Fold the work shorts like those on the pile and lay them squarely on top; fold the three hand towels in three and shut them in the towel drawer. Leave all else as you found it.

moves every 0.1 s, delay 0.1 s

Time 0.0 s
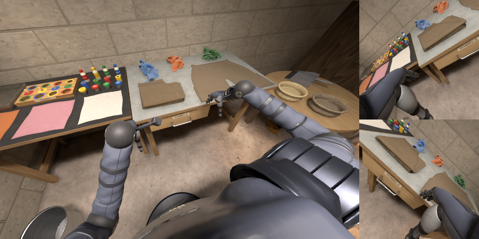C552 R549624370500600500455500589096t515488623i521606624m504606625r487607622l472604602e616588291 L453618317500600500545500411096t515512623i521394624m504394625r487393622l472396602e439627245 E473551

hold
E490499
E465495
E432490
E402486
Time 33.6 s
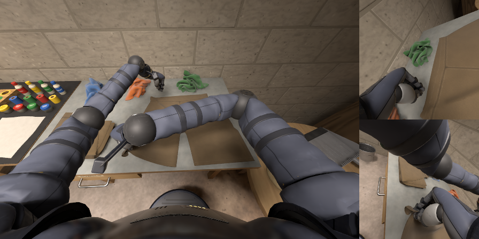C553 R453604298494600499418495557000t514537625i522550626m503551626r487547621l472549609e549570316 L471620399497600499435498424000t514451622i522447626m504452624r487449621l472448610e423582310 E500553

R522479502500501502500 L513488501500499502500i500503499
R523480502500502502500 L513489501500498502500t500502500
R523482502500502502500 L513490500
R523483501499502501500 L513490500500498501500t500502500
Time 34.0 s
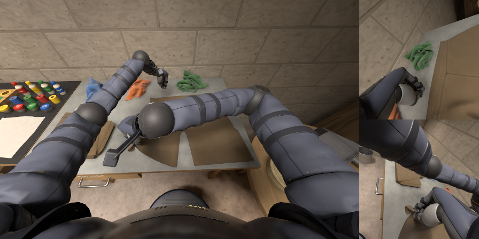C553 R462595298491600500419493559000t514537625i522550626m503551626r487547621l472549609e558566317 L476615399495600499437496422000t514453622i523447626m503452624r487449621l472448610e426579312 E500553

R524483501499502501500 L514490501500498501500
R526484502499502502500 L515491501500497501500
R527486502500502502500 L515492501i500502500
R526487501500502501500i497480490e526492496 L515493501500498501500
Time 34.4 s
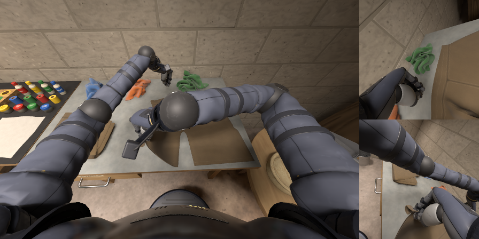C553 R474588299487599499422490561000t514537625i522550626m503551626r487547621l472549609e572564316 L483610399494600499440495420000t514454621i523448626m503452624r487449621l472448610e432576314 E500553

R524489501500502501500e525492495 L513494500500498501500
R519492501499502501500 L511495500t499502500m499497501
R514494501 L508497500501498500500
R508497500500501500500 L505498500
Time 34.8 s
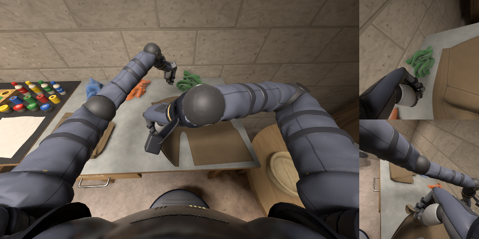C553 R483584300486599499423490564000t513537625i521551626m503552626r487547621l472549609e581562314 L488608400493600499442495419000t513455621i523448626m502450625r487449621l472448610e435575315 E500553

L501500500500500500500
R500500500
hold
Lt501499500m501501500
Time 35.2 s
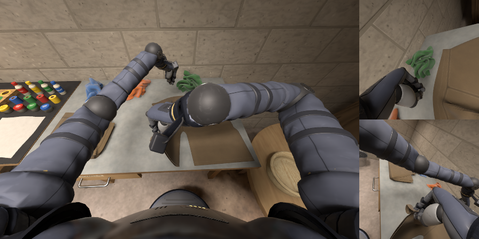C553 R484584300486599499424490564000t513537625i521551626m503552626r487547621l472549609e582562314 L488608400493600499442495419000t513456621i523449626m502449625r487449621l472448610e436575315 E500553

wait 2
Li499501500
hold
Lt501499500i500501499
L498500498500501500500t501505502i501493502m499496501r499495501l499495501
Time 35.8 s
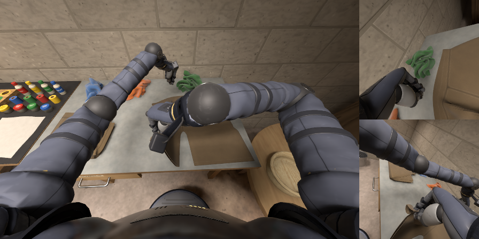C553 R484584300486599499424490564000t513537625i521551626m503552626r487547621l472549609e582562314 L488608400493600499442495419000t513456622i522449626m503449626r487449621l472448610e436575315 E500553

R500500500 L495501495500503499500t500521503i502480503m498481502r499480503l497482503
R499501500 L491503493500506498500t501533502i501465502m500470501r499470501l498473502
R499501501 L488505491500508498500t500532500i499472500m500470499r500471499l500475499
R499501501 L486507490500509498500t501520499i498483498m502482498r501482498l501485498
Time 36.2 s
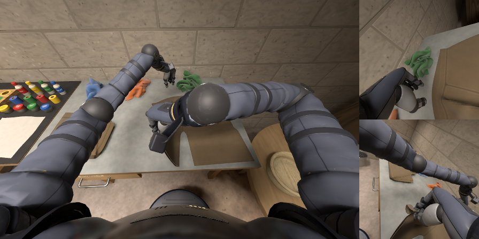C553 R483584300486599499424490564000t513537625i521551626m503552626r487547621l472549609e581562314 L485610397495600500436496423050t514486625i523423629m502420627r486420623l470420612e431577314 E500553

R499502501 L486509490500510498500i499489496l503493498
R499502501 L487510490499510498500t501502500i499491497l502494498
R499502501 L487510490499510498500i500496498l501494498
R500502502 L488511491500511498500l500495499
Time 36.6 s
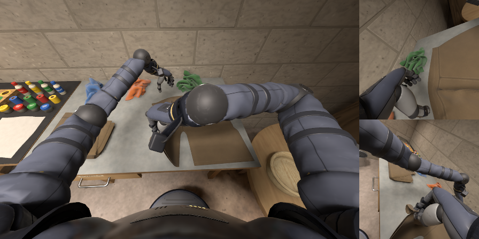C553 R483585301486599499424490564000t513537625i521551626m503552626r487547621l472549609e581562314 L480613393497600500426498432068t515495624i521411626m503413626r487412622l473415610e426581311 E500553

R499502502 L490511492500511498500t500499500i500502499
R499502502 L491512492499509498500
R499502501 L491513493499506499500
R499502501 L492515494500504499500l500499500
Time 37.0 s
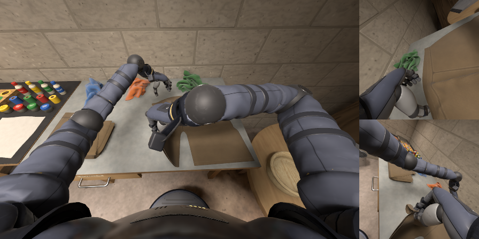C553 R483586301486599499424490564000t513537625i521551626m503552626r487547621l472549609e581563314 L475618390500600500417500444066t515494624i522413625m504413626r487412622l473411609e422584309 E500553

R499502502 L493516494500503500500
R499503502 L494516494500503500500
R499503502 L495516495500503500500
R499502501 L497513497500502500500
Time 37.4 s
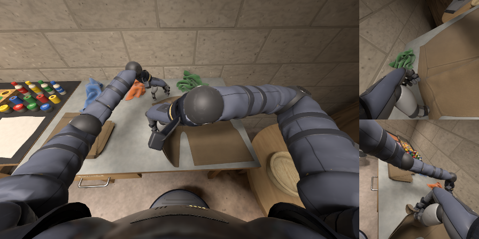C553 R482587302486599499424490564000t513537625i521551626m503551626r487547621l472549609e581564314 L472626387500600500414500448066t515494624i521413625m504413626r487412622l473411609e419589306 E500553

R500501501 L498511498500501500500
R500501500 L499506499500501500500
L499502499
hold
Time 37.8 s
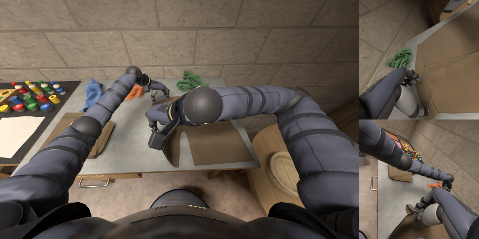C553 R482588303486599499424490564000t513537625i521551626m503551626r487547621l472549609e581565314 L472629387500600500414500450066t515494624i521413625m504413626r487412622l473411609e419590305 E500553

hold
hold
L499508499
L499516499
L499520498e499505497
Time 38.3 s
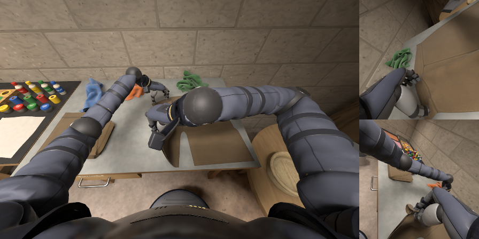C553 R482588303486599499424490564000t513537625i521551626m503551626r487547621l472549609e581565314 L471631387500600500414500450066t515494624i521413625m504413626r487412622l473411609e419590305 E500553

L499518499
L498511499
hold
hold
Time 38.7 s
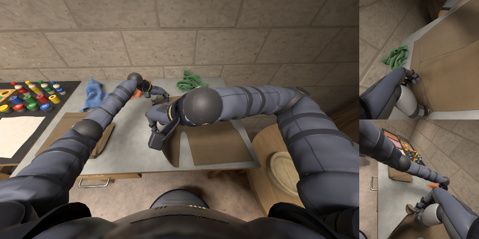C553 R482588303486599499424490564000t513537625i521551626m503551626r487547621l472549609e581565314 L471637386500600500414500450066t515494624i521413625m504413626r487412622l473411609e419592304 E500553

L500500500
L500501500
L500502500
L500503500
L500503500
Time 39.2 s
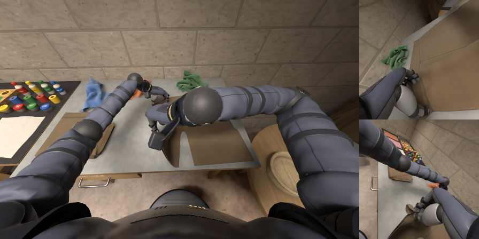C553 R482588303486599499424490564000t513537625i521551626m503551626r487547621l472549609e581565314 L471638386500600500414500449066t515494624i521413625m504413625r487412622l473411609e419592304 E500553

L500503499
hold
L500503500i499499500m501499500
L500504500
hold
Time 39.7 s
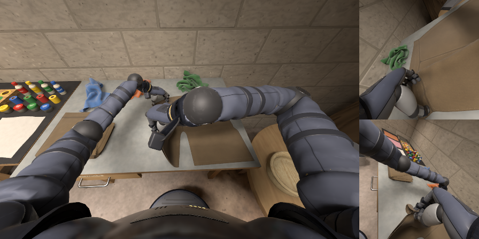C553 R482588303486599499424490564000t513537625i521551626m503551626r487547621l472549609e581565314 L471638387501600500414501449066t515494624i521413625m504413625r487412622l473411609e419593304 E500553

hold
R500500501 Lt501500501
Lt500494500i500506500m500505500r500505500l500503500
hold
Lt500496500m500505500r500505500l500502500
L499505499t500495500i500505500m500505500r500505500l499499499
Li500505500r500505500l499497498
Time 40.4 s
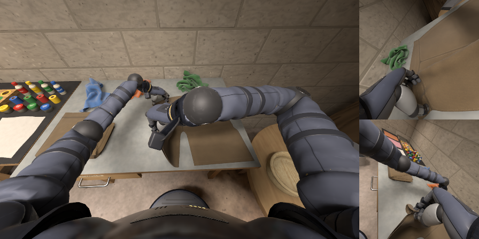C553 R482588303486599499424490564000t513537625i521551626m503551626r487547621l472549609e581565314 L471638387500600500414501449059t515491624i521417625m504416625r487417622l474417611e419593304 E500553

Li500505500m500505500r500505500l499495498
Lt501495500i500505500r500505500l499492498
Lt501495500i500505500m500504500r500505500
Lt501495500i500505500m500504500r500506500
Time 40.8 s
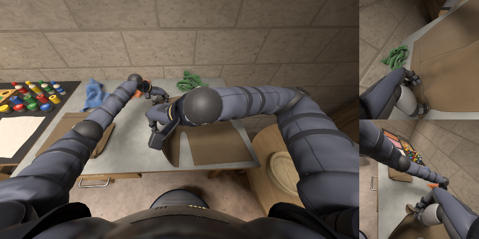C553 R482588303486599499424490564000t513537625i521551626m503551626r487547621l472549609e581565314 L471638387501600501414501449052t514488624i521422625m504420625r487423622l473415610e419593304 E500553

Lt500495500i500505500m500504500r500506500
Lt500495500i500505500m500504500r500506500
Lt500495500i500505500m500504500r500506500
Li500505500m500504501r500506500
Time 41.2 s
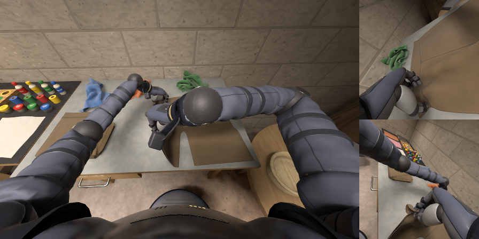C553 R482588303486599499424490564000t513537625i521551626m503551626r487547621l472549609e581565314 L471638387501600501414501449043t514484624i521427625m504425625r487431622l472410609e419593304 E500553

Lt501495500i500505500m500504501r500506500
L499505500i500505500m500504500r500506500
Lt500495500i500505500m500505500r500506500
Lt500495500i500506500m500505500r500506499
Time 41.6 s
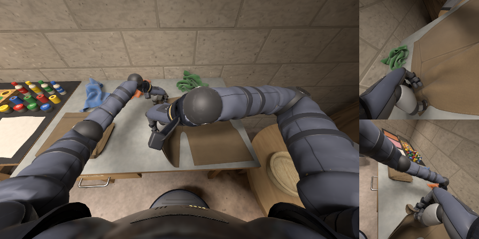C553 R482588303486599499424490564000t513537625i521551626m503551626r487547621l472549609e581565314 L471638387501600501414501450036t515481624i521432626m504428625r487438622l472410609e419593304 E500553

Lt500495500i500506500m500505500r500506499
L499505499t500495500i500506500m500505500r500506500
Lt500495500i500506500m500505500r500505500
Lt500495500i500507500m500505500r500506500
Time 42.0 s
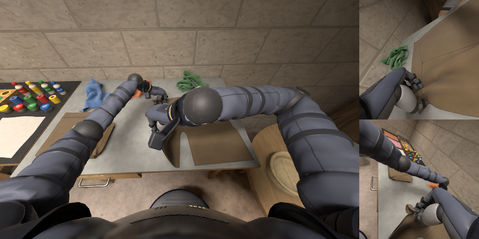C553 R482588303486599499424490564000t513537625i521551626m503551626r487547621l472549609e581565314 L471638387501600501414501450026t515477625i521438626m504434625r487445622l472410609e419593304 E500553

Lt500494500i500507500m500505500r500506500
Lt500494500i500508499m500505500r500505500
Lt501494500i500508499m500505500
Lt501493500i500507499m500505500
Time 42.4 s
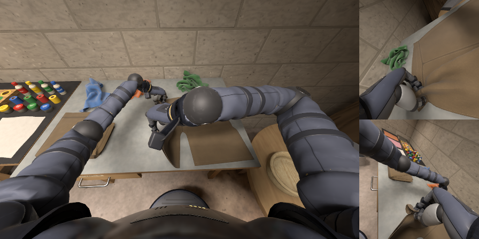C553 R482588303486599499424490564000t513537625i521551626m503551626r487547621l472549609e581565314 L471638387501600501414501450013t514472625i521447626m504441625r487451622l472410609e419593304 E500553

Lt500493499i500506498m500505500
Lt500497499m500506500
Lm500506499
L499505500m500506499
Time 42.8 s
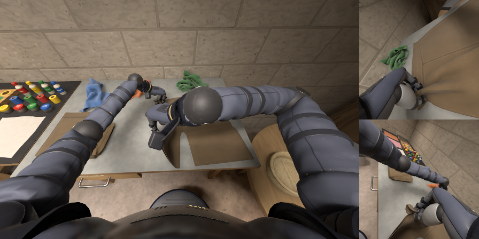C553 R482588303486599499424490564000t513537625i521551626m503551626r487547621l472549609e581565314 L471638387500600500414501450007t514470625i521451625m504446626r487452622l472410609e419593304 E500553

Lt502484496i499504498m500503498
Lt503472490i499511495m500505497l501501500
Lt504464484i498516492m501507496
Ll500501500
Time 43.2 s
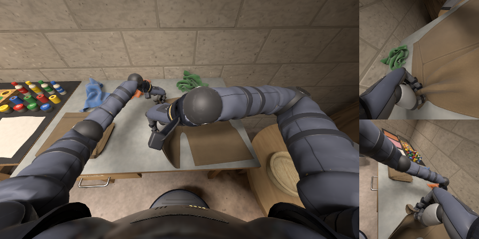C553 R482588303486599499424490564000t513537625i521551626m503551626r487547621l472549609e581565314 L471638387500600500414500450003t515467624i522451625m504448625r487452622l472410609e419593304 E500553

L500505500l500502501
Li497517492
Lt504466485
Li497518492l500499500
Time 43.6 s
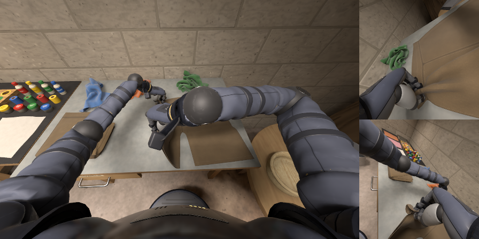C553 R482588303486599499424490564000t513537625i521551626m503551626r487547621l472549609e581565314 L471638387500600500414500449002t515466624i522451625m505448625r487452622l472412610e419593304 E500553

Lt504466484m500508496
Li497519491m500509496
Lt504465484i497519491
L500503500
R500499501 L500499500m499509496
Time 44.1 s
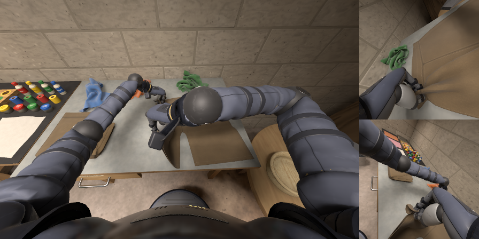C553 R482588303486599499424490564000t513537625i521551626m503551626r487547621l472549609e581565314 L471638387500600500414500449002t515466625i521451625m505448625r487452622l472412610e419593304 E500553

L501494501
R501498500 L502488502500501500500t505464483
L504483502500502500500m502509495
R502498499 L505481502500502500500
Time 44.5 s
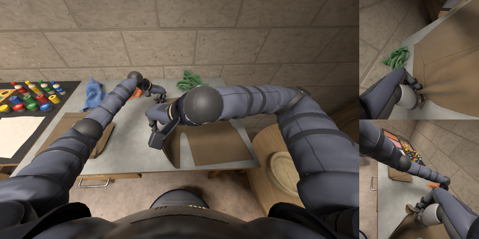C553 R482587303486599499424490564000t513537625i521551626m503552626r487547621l472549609e582564313 L472635387500600500413500450002t514467625i521451625m503449625r487453622l472412610e419592304 E500553

R502498500 L507482503500502500500
R502497500 L509482505500502500500
R502497499 L510483505499502500500
R503497499 L511484505499502501500
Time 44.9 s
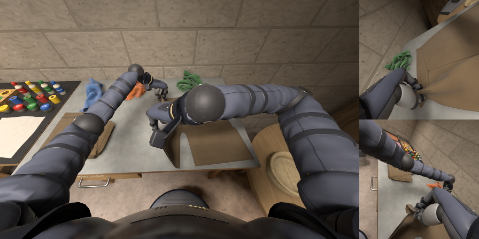C553 R483586303486599499424490564000t513537625i521551626m503552626r487547621l472549609e582564313 L475626389500600499412500453002t515466625i521451625m506449625r487453622l472412610e423586308 E500553

R503497499 L513485505500503500500
R503496499 L513486505501503500500
R503496499 L514488504500503500500
R504496499 L515488505500503500500
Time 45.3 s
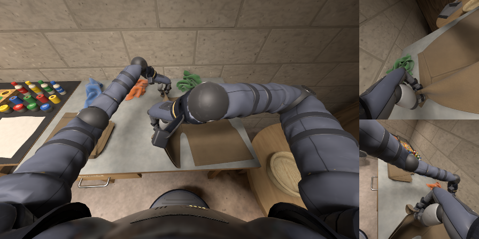C553 R484585302486599499424490564000t513537625i521551626m503552626r487547621l472549609e583563313 L480621391500600500410500457002t515466625i521451625m506449625r487453622l472412610e426583311 E500553

R505496499 L516490504500503500500
R505496499 L516491504500503500500
R504497499 L514493503500503500500
R503497499 L511494503
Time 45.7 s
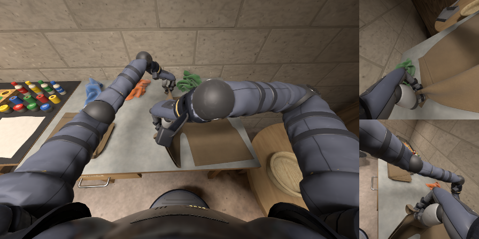C553 R486583302486599499424490564000t513537625i521551626m503552626r487547621l472549609e585562313 L487616392500600499408500461002t515466625i521451625m506449625r487453622l472412610e435578314 E500553

R502498499 L507497502
hold
hold
hold
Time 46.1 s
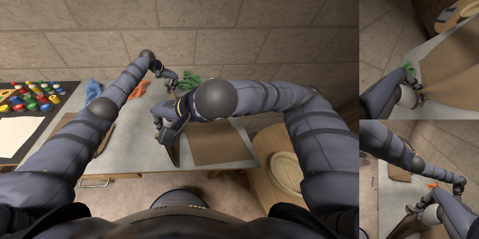C553 R487583302486599499424490564000t513537625i521551626m503552626r487547621l472549609e586562313 L489616393500600499408500462002t515466625i521451625m506449625r487453622l472412610e436577315 E500553

L500500499500501500500
L499500499
R499499499 L498500500500500500500 B500500499
L497500500 B500500497
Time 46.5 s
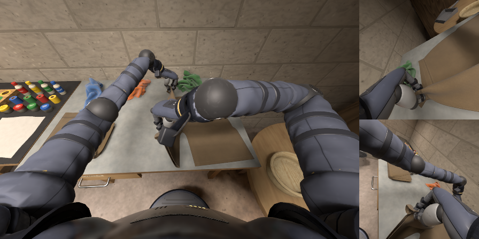C553 R487583302486599499424490564000t513537625i521551626m503552626r487547621l472549609e586562313 L489616393500600499407500462002t515466625i521451625m506449625r487453622l472412610e436577315 E500553

R499500500500499500500 L497500500 B500500495
R498500500 L497499500500499500500 B500500493
R498500499500499500500 L495499499 B500500491
R496500499500499500500 L493500499500499500500 B500500488
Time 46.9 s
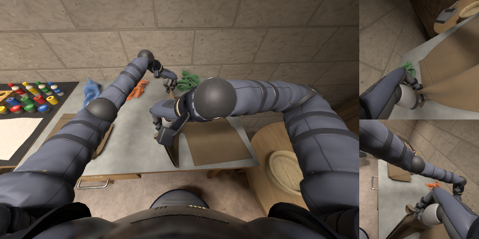C553 R486583302486599499423490563000t513537625i521551626m503552626r487547621l472549609e585562313 L487616393500600500408500461002t515466625i521451625m506449625r487453622l472412610e435577314 E500553

R495500499500498500500 L490500499500498500500 B500500487
R494499499500498500500 L488499499500498500500 B500500486
R493499498500498500500 L484499498500498500500 B500500484
R492500498500497500500 L483500498500497500500 B500500482
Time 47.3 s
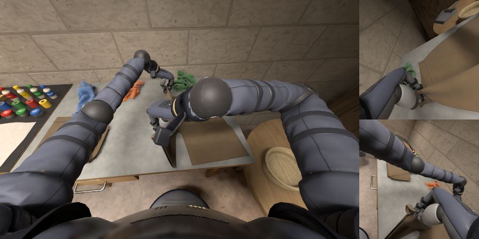C553 R483583301486599499421490561000t513537625i521551626m503552626r487547621l472549609e582562314 L482616392500600500409500459002t515466625i521451625m506449625r487453622l472412610e430579313 E500553

R491500498500497500500 L481500498500497500500 B500500481
R491500497500497500500 L480500497500497500500 B500500480
R490499497500496500500 L478500496500496500500 B500500479
R489499497500496500500 L476500496499496500500 B500500478
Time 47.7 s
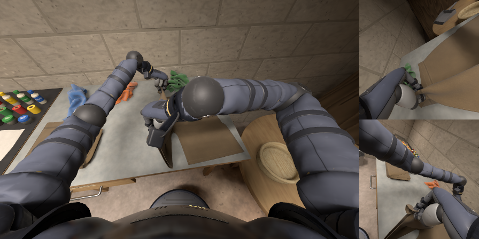C553 R480583300486599498419490557000t513537625i521551626m503552626r487547621l472549609e579562315 L475616391500600500411500455002t515466625i521451625m506449625r487453622l472412610e424581311 E500553

R488500497500496500500 L475499496499496500500e479500492 B500500478
R487500496500496500500 L475500495500496500500 B500500477
R487500496500496500500 L473500494500496501500 B500500476
R488500495500495500500 L473500493500495500500 B500500475
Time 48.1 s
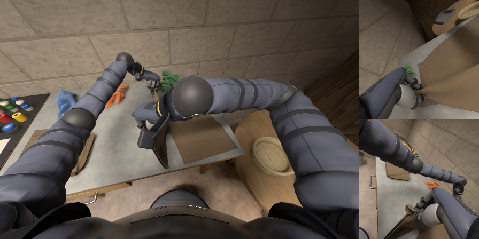C553 R474583299487599497415490551000t513537625i521551626m503552626r487547621l472549609e574562316 L462616389500600500414499449002t515466625i521451625m506449625r487453622l472412610e414583307 E500553

R488500495500495501500 L473499493500495500500 B500500475
R487499495500495501500 L472500492500495500500 B500500475
R487499495500495500500 L471499492500495500500 B500500476
R487500494500495500500 L471500491499495500500 B500500476
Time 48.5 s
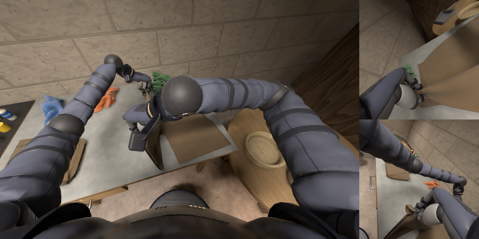C553 R469583297486599496412490546000t513537625i521551626m503552626r487547621l472549609e569562317 L452616386500600500418500443002t515466625i521451625m506449625r487453622l472412610e406584302 E500553

R486500494500496500500 L471500491499496500500 B500500476
R487500494500496500500 L473500491500496500500 B500500477
R488499494500495500500 L473500490500495500500 B500500478
R488499494500495500500 L474499490500495500500i498520490 B500500479
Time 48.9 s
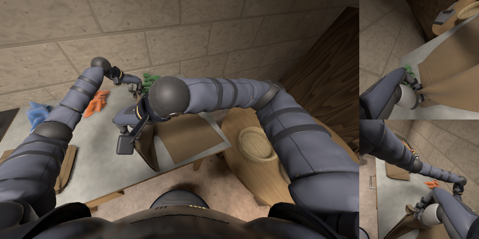C553 R463583294487599495409490540000t513537625i521551626m503552626r487547621l472549609e563562318 L440616383500600500422500437001t515466625i521451625m506449625r487453622l472412610e398585296 E500553

R489500494500496500500 L475500490500496500500 B500500480
R489500494500496500500 L477500490500496500500 B500500481
R490500494500496501500 L478500490500496500500 B500500482
R491499494500496501500 L479499490499496500500 B500500484
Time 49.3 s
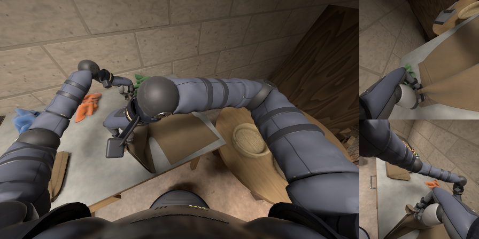C553 R458583292487599494406490533000t513537625i521551626m503552626r487547621l472549609e558562318 L428616378500600500427500432001t515466625i521450625m506449625r487453622l472412610e390586289 E500553

R492499495500497500500 L480500490499497500500 B500500486
R492500495500497500500 L482499491500497500500 B500500487
R492500495500497500500 L484500492500497500500 B500500488
R494500496500497500500 L486500493500497500500 B500500490
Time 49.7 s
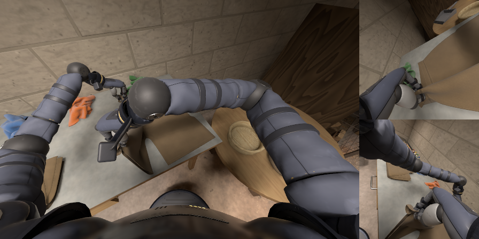C553 R455583290487599493405490529000t513537625i521551626m503552626r487547621l472549609e555562318 L421616374500600499430500429001t515466625i521450625m506449625r487453622l472412610e386586285 E500553

R495499496 L489500494500498500500 B500500493
R495500496500498500500 L490499494500498500500 B500500495
R496500497 L491499495 B500500497
R497500498500499500500 L493500496500499500500
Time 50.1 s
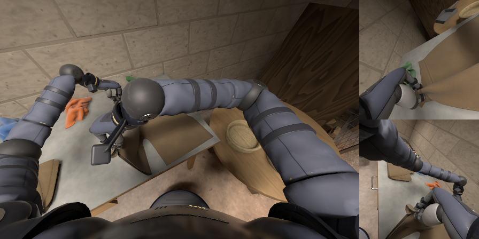C553 R452583288488599493404490525000t513537625i521551626m503552626r487547621l472549609e552562318 L416616372500600500432500426001t515466625i521450625m506449625r487453622l472412610e383585281 E500553

R498499498500499500500 L495500497
L497500498500499500500
R499499499 L498499498
L499499499
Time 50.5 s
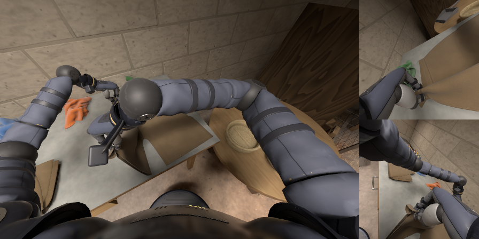C553 R452583288488599493404490524000t513537625i521551626m503552626r487547621l472549609e551562318 L414616370500600500433500425001t515466625i521450625m506449625r487453622l472412610e382585279 E500553

hold
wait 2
R501499500
R506498502500501500500 L503498502500500501500
R513496505499502501500 L506496504499501502500
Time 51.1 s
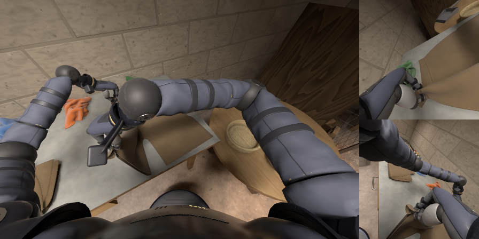C553 R452583288488599493404490525000t513537625i521551626m503552626r487547621l472549609e552562318 L414616371500600500433500425001t515466625i521450625m506449625r487453622l472412610e382585279 E500553

R521494508499503502500 L509495506498501503500
R527493511499503502500 L512495507498501504500
R530493513498504502500 L513494508497502505500
R531494513498504502500 L513494509497502506500
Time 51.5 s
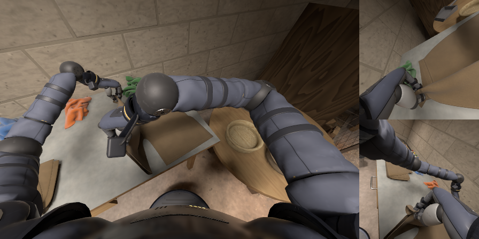C553 R459581291486599492405488528000t513537625i521551626m503552626r487547621l472549609e560562318 L417614373496600497433495426001t515466625i521450625m506449625r487453622l472412610e384584283 E500553

R532497514498505502500 L512496509497502506500
R532499515497505502500 L512498508498501505500
R532501515496506503500 L513500508498501505500
R532503515496507503500 L512501507497500505500
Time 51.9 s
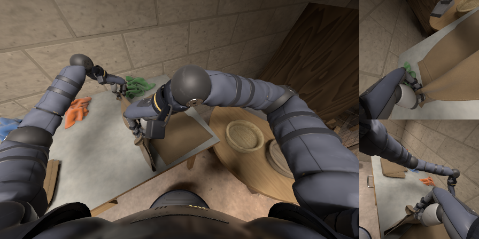C553 R473579297481598490408486535000t513537625i521551626m503552626r487547621l472549609e576565315 L422613376488599493431487428001t515466625i521450625m506449625r487453622l472412610e390582291 E500553

R532505516496507503500 L512502507497500505500
R532507516496507504500 L511502507498500505500
R532509516495507504500 L511502507498500505500
R532510516495507503500 L511503507498500505500
